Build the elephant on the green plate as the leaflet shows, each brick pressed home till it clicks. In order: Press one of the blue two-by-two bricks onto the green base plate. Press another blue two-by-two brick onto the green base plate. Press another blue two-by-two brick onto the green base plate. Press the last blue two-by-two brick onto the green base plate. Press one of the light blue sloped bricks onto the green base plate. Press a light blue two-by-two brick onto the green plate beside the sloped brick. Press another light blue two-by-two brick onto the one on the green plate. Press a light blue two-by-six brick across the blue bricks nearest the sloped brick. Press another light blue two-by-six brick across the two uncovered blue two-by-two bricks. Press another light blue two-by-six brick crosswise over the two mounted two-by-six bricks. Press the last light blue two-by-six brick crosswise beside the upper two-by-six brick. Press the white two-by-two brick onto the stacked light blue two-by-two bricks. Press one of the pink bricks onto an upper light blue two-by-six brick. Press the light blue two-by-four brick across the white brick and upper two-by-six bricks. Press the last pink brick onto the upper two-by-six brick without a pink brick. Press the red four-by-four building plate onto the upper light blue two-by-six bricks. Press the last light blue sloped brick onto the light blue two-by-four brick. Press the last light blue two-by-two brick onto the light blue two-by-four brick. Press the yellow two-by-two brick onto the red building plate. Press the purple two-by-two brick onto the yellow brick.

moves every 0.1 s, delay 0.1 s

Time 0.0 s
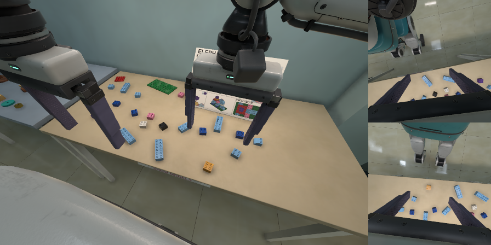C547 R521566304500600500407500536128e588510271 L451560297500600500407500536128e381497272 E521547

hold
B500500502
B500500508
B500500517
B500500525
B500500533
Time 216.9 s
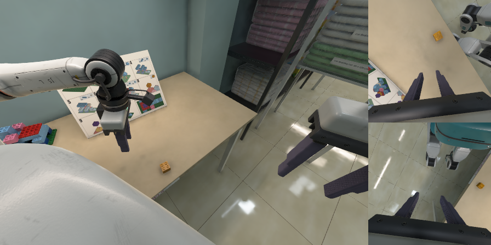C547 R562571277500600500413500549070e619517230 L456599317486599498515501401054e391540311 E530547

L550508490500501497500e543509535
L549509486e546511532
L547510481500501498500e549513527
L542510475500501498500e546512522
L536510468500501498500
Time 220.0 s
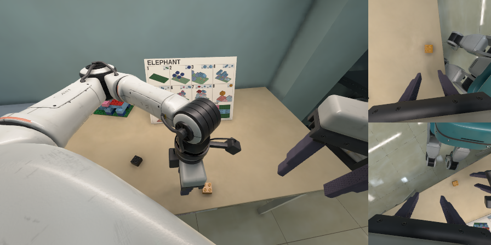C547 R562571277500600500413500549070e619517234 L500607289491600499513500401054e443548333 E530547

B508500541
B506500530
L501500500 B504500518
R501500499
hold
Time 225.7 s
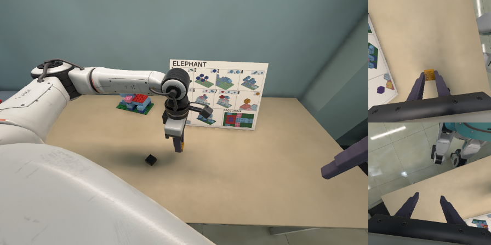C547 R584571276500600500413500549070e625522216 L493610328501600500481500402030e417545328 E530547

L469493541500501501500
L470493541e478492490
L470492541501501500500e482491491
L470492540501502500500
L470492540501502501500
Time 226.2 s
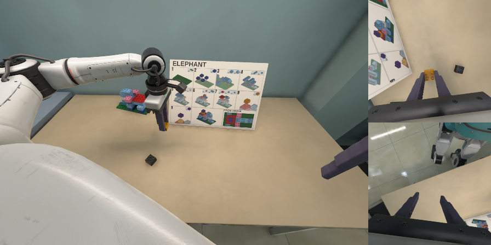C547 R584571276500600500413500549070e625522216 L478607348500600500479500402030e408541324 E530547

L470491541501502501500
L470491542
L470492542500501500500
L471493541500502500500
L471493541
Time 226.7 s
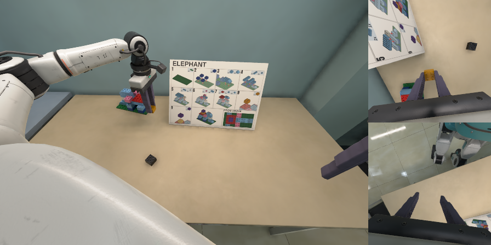C547 R584571276500600500413500549070e625522216 L459602373500600499475499403030e405540322 E530547

L471492542501502501500
L472492541501502501500
L474494538501502500500
L477495534501502500500
L482497527
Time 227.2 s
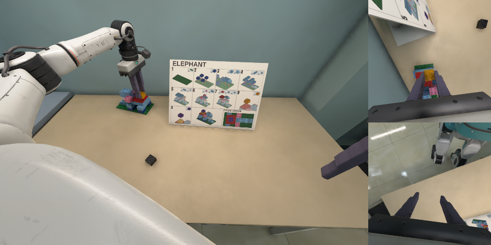C547 R584571276500600500413500549070e625522216 L444598394501600499472499404030e413538327 E530547

L488501520501501501500
L494507511
L498511504
L500508501
hold
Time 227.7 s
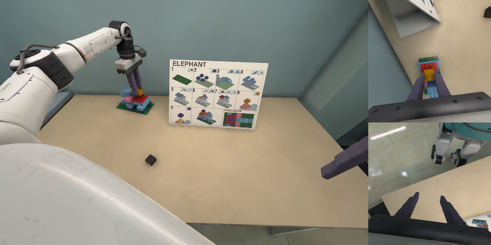C547 R584571276500600500413500549070e625522216 L441601399500600499471499404030e417538328 E530547

hold
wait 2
L501505499
L502509499501500500500
L501509500
L500507500
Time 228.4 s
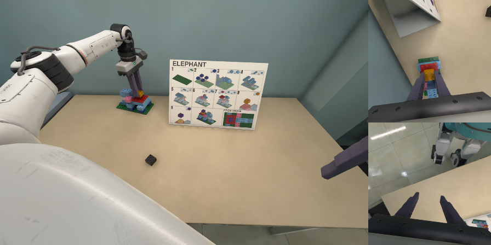C547 R584571276500600500413500549070e625522216 L441603399500600500471500404030e416540328 E530547

L500505500
L499503500
L499502500
L499502500
hold
